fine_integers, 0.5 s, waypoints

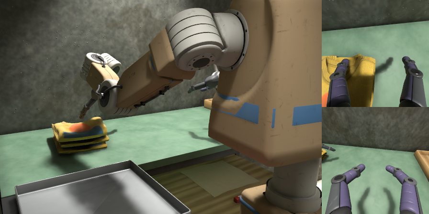R 513 -15 969, 87 21 -44, 23 -97 0, 50, tips 0 -33 146, 0 33 146. L 628 343 879, 55 2 -84, 6 -100 2, 126, tips 0 74 146, 0 -74 147. Base. Camera -462 561 1175, 89 -39 -24, -39 -92 1
51307,-1543,96869,-25461,-2986,-15928,5010,0,-3339,14595,0,3331,14620,62801,34307,87895,-30061,-990,-8996,12610,0,7430,14599,0,-7396,14685,0,0,0

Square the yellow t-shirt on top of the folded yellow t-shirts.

51312,-1556,96861,-25455,-2978,-15923,4983,0,-3348,14592,0,3339,14614,62654,33535,87581,-29885,-901,-8874,12550,0,7465,14589,0,-7305,14634,1,-3,2
